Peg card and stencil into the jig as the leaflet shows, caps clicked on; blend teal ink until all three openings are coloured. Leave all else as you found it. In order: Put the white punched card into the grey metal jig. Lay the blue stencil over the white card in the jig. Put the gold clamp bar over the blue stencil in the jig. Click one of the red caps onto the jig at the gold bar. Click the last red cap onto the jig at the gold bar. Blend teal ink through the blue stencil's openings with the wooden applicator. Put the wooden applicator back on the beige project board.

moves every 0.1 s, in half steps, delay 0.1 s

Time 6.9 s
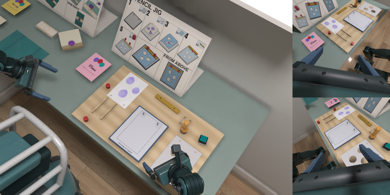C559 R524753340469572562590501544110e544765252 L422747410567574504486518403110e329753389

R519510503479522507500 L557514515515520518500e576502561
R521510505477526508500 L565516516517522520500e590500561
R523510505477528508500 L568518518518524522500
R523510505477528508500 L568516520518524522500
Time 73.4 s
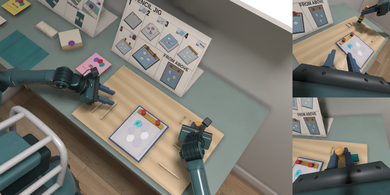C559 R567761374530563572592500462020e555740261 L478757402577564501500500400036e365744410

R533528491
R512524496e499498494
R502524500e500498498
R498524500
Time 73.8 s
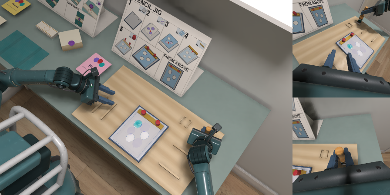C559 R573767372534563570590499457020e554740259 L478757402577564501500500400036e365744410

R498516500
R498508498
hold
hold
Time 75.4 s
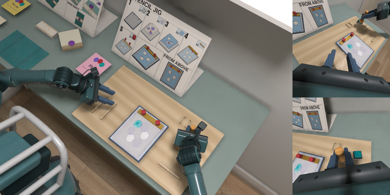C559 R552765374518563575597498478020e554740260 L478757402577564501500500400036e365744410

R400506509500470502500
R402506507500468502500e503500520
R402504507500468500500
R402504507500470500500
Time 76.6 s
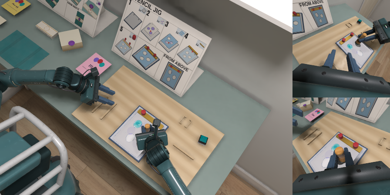C559 R512771379486563577598498519020e555746273 L478757401577564501500500400036e365744410

R474504466
R507504465
R534504487
R532506521
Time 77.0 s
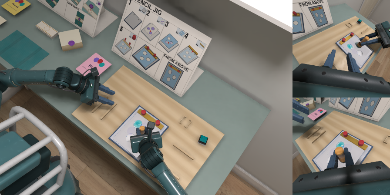C559 R510771375486563577598498519020e555745267 L478757401577564501500500400036e365744410

R515506544
R504504536
hold
hold
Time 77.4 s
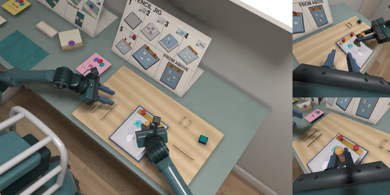C559 R513771381486563576598499519020e555747273 L478757402577564501501500400036e365744410

hold
R478504489
R460504476e500498500
R480504463
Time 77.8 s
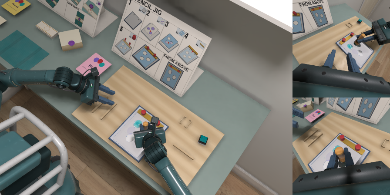C559 R509771379487563577598498519020e555747273 L478757402577564501500500400036e365744410

R515504463
R534506495
R533506529
R504504536
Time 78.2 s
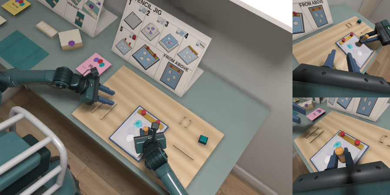C559 R513771377486563576598499519020e555745269 L478757401577564501500500400036e365744410

R472504518
R467504485
R484504460
R518504473
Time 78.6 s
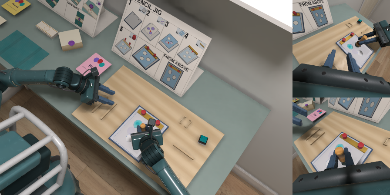C559 R509771376487563577598498519020e555746270 L478757402577564501500500400036e365744410

R539506504
R525506531
R496504537
R473504510
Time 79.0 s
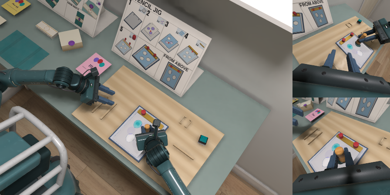C559 R512771379486563576598498519020e555747272 L478757401577564501501500400036e365744410

R466504477
R492504463
R526504474e500476460
R536506509
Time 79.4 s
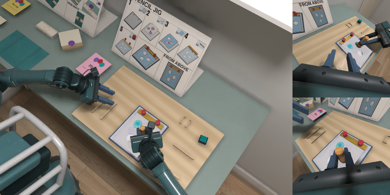C559 R511771374486563577598498519020e555745268 L478757401577564501500500400036e365744410

R524506539
R491504532
R464504506
R472504474
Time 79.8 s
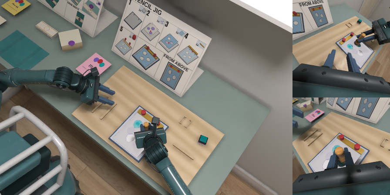C559 R510771379487563577598498519020e555746273 L478757402577564501500500400036e365744410

R498504458
R524504482
R535506515
R525504520
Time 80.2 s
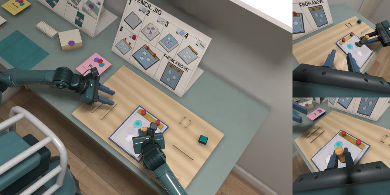C559 R512771376486563576598499519020e555745268 L478757401577564501500500400036e365744410

R511504508
hold
hold
R502494502
R504484499
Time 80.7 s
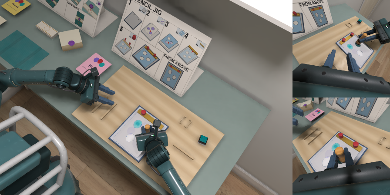C559 R513771377486563576598499519020e555745269 L478757401577564501500500400036e365744410

R514476500500504500500
R532478497500510500500
R562486496500518500500
R586492495500526500500
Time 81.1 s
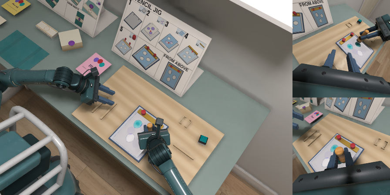C559 R518767377490563577599499514020e555743266 L478757402577564501500500400036e365744410

R598496493500530500500
R600496495500532500500
R600496493500532500500
R600496493500532500500
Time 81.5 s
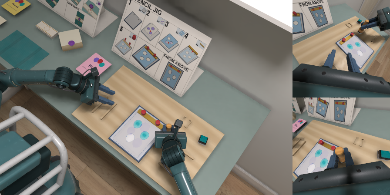C559 R540766375507563577600499491020e554741261 L478757402577564501500500400036e365744410

R600496491500530500500e498490488
R598496491500530500500e499490494
R598494491500532498500e500496500
R594496492500530498500e501500506
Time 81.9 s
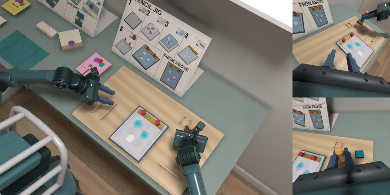C559 R561765373525563573595500469020e554739259 L478757402577564501500500400036e365744410

R564506494500520500500e501502504
R530514497500510500500e500504502
R508522499e500502498
R500524500
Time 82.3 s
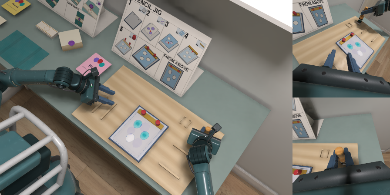C559 R573767372534563570590499457020e554740259 L478757402577564501500500400036e365744410

R500516500
hold
hold
hold
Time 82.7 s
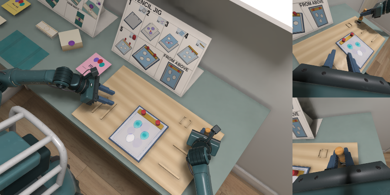C559 R573768372534563570590499457020e554740259 L478757401577564501500500400036e365744410

hold
hold
hold
R500496500
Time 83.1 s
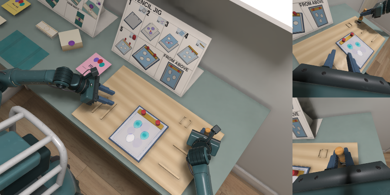C559 R573768372534563570590499457020e554740259 L478757401577564501500500400036e365744410

R498484500
R484476502500496500500
R462478502500490500500
R434490502500484500500
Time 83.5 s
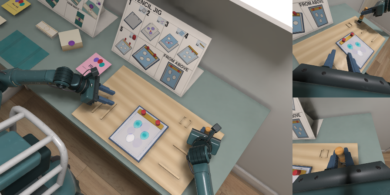C559 R571765372533563570591499458020e554739259 L478757402577564501500500400036e365744410

R410502504500478500500
R399506503500474500500
R395504504500472500500
R395504504500474500500
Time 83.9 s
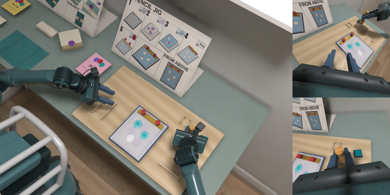C559 R551765373521563575597499474020e554740259 L478757402577564501500500400036e365744410

R397506504500474500500
R397504504500474502500
R397504502500474502500e503506530
R397504502500474500500e504506536
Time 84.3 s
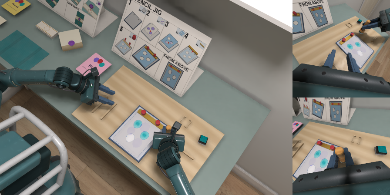C559 R528766374506563577600499493020e555742264 L478757402577564501500500400036e365744410

R397504504500474500500
R397504502498474500500
R403506501500474500500
R433510500500482500500
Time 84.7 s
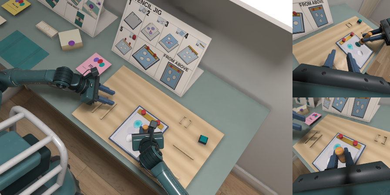C559 R506767375491563577599498513020e555746275 L478757402577564501501500400036e365744410

R466516501500492500500
R488520500
R494522501500498500500
R488514514
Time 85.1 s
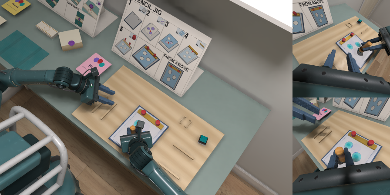C559 R499771375487563576598498519020e555749277 L478757402577564501500500400036e365744410

R477504522
R471504496
R476504465e504494487
R507504467e508482460
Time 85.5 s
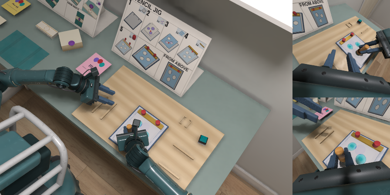C559 R494772375486563576598498520020e554750280 L478757402577564501500500400036e365744410

R537504488e504482459
R534504521
R513504545
R502504536
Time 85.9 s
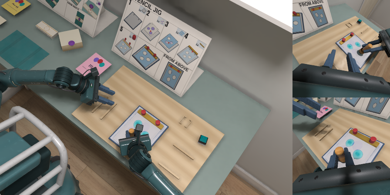C559 R499772375486563576598498520020e555748279 L478757401577564501500500400036e365744410

hold
hold
hold
R480504487
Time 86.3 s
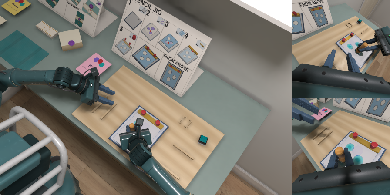C559 R498772378486563576598498520020e554749280 L478757401577564501500500400036e365744410

R462504474
R480504463
R515504465
R534504497
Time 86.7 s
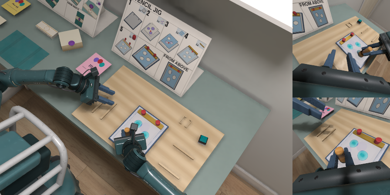C559 R495772372486563577598498519020e555749277 L478757402577564501500500400036e365744410

R533504531
R504504536
R472504516
R469504485e498502514
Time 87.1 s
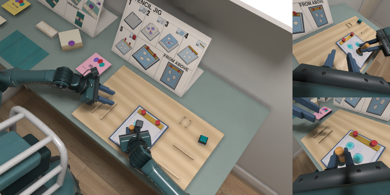C559 R496772377486563576598498520020e554750281 L478757402577564501500500400036e365744410

R486504460
R518504473
R539504504
R525504533
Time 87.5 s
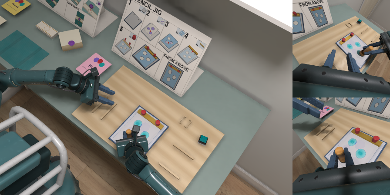C559 R498772373485563576598499520020e555748276 L478757401577564501500500400036e365744410

R496504539
R471504509
R467504473
R494504464
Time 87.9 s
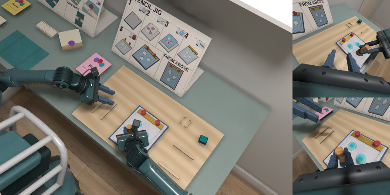C559 R494772375486563577598498519020e554750281 L478757402577564501500500400036e365744410

R527504478
R536504511
R524504539
R490504530
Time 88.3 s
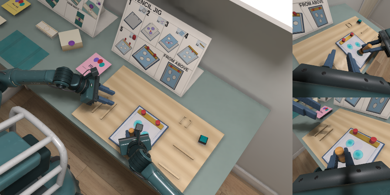C559 R499772376486563576598498520020e555749278 L478757401577564501500500400036e365744410

R464504502e495510535
R471504472
R498504460
R524504484
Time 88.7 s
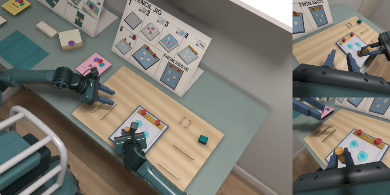C559 R494772372486563577598498519020e554749278 L478757402577564501500500400036e365744410

R535504517
R528504522
hold
R504504501500502500500
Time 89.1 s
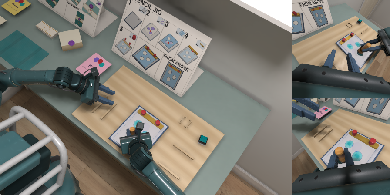C559 R499772374486563576598498520020e555748276 L478757401577564501500500400036e365744410

hold
hold
R502494502
R504484501
R516476500500504500500
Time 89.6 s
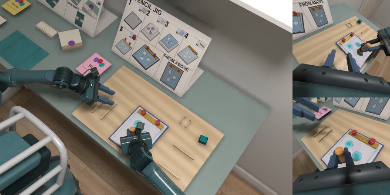C559 R499771375486563576598499519020e555748277 L478757402577564501500500400036e365744410

R536478498500510500500
R567486500500516500500
R591494500500522500500
R603496498500526500500e500476449
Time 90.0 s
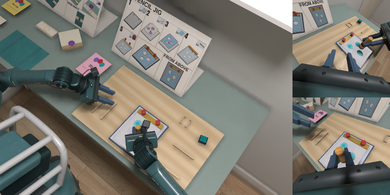C559 R510767374493563577599499510020e555744270 L478757402577564501500500400036e365744410

R603496498500526500500
R603496498500526500500
R603498496500526500500
R603496496500526500500
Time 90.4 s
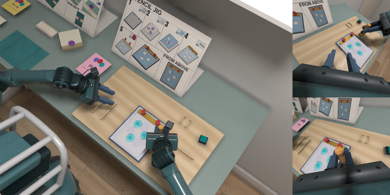C559 R532766374508563577600499491020e555741261 L478757402577564501500500400036e365744410

R603496496500526498500
R603496496500526498500
R603496496500526500500
R603496496500526500500
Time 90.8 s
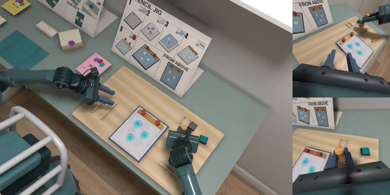C559 R555765373522563574596499472020e554740259 L478757402577564501500500400036e365744410

R597498497502526500500
R566506498502518500500
R534514499500508498500
R512522498
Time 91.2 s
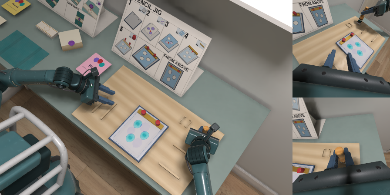C559 R572765372533563570590500457020e554740259 L478757402577564501500500400036e365744410

R502524500500502500500
R500516500
hold
hold
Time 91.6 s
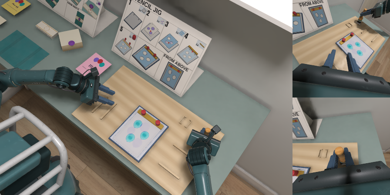C559 R573768372535562570590499456020e554741259 L478757401577564501500500400036e365744410

hold
hold
hold
hold
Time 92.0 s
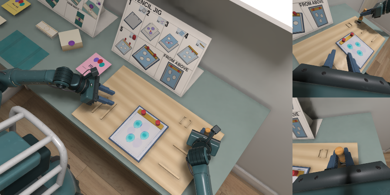C559 R573768372535562570590499456020e554741259 L478757401577564501500500400036e365744410

R500496500e502488500
R500482500e502486500
R500468502e501494506
R490464504500498500500
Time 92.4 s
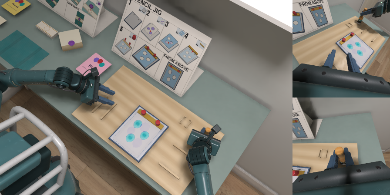C559 R573766372534563570590499456020e554739260 L478757402577564501500500400036e365744410

R457476511500488500500
R422484520500478500500
R405492527500474500500
R403498527500472500500
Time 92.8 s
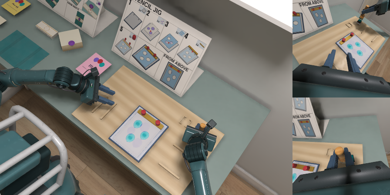C559 R562761375527563573594499466020e555740263 L478757401577564501500500400036e365744410

R401500525500472500500
R399500526500472500500e505502534
R401500525500472500500
R401500525500472500500
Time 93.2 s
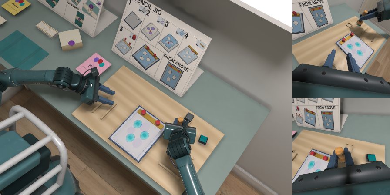C559 R540761381511563577599499487020e556741270 L478757402577564501500500400036e365744410

R401500525500472500500
R400502524500472500500
R402504523500470500500
R410510522500472500500
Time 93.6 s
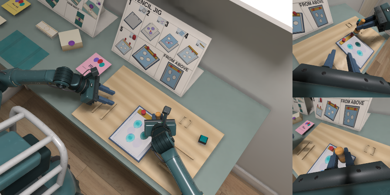C559 R518761387495563577600498508020e555744281 L478757402577564501501500400036e365744410

R438524516500482500500
R467534507
R488532502500498502500
R498526500
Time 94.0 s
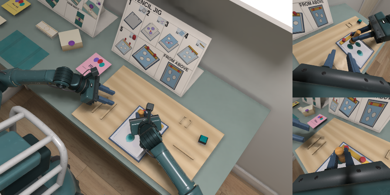C559 R506767390486563576598498519020e554748286 L478757402577564501500500400036e365744410

R502524500
R498522502
R491514518e497502519
R482504527
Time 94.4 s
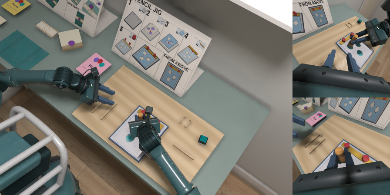C559 R506771390486563577598499519020e553750287 L478757401577564501500500400036e365744410

R472504502
R471504470
R498504464
R529504477
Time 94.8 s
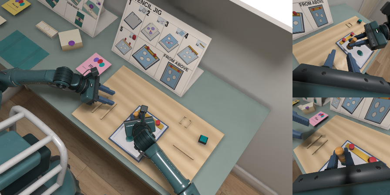C559 R501771389486563577598498519020e553750287 L478757401577564501500500400036e365744410

R531504489
hold
hold
hold
